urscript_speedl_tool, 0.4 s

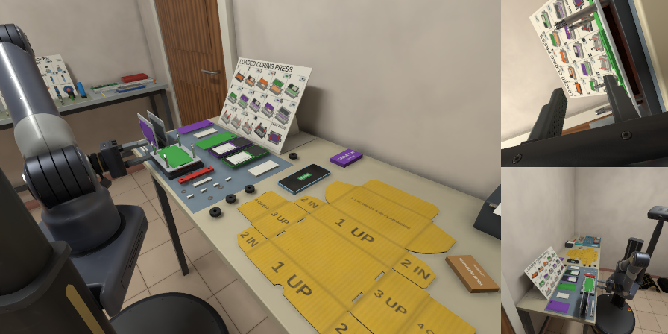R -370 371 766, 87 0 49, -7 99 11, 45. Base. Camera 445, -4 51 86, 100 7 0

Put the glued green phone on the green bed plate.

speedl(in_tool([-0.027, -0.128, 0.016, -0.01, 0.99, 0.99]), a=5)
rq_move(61)
set_base([0.000, 0.000, 0.000])
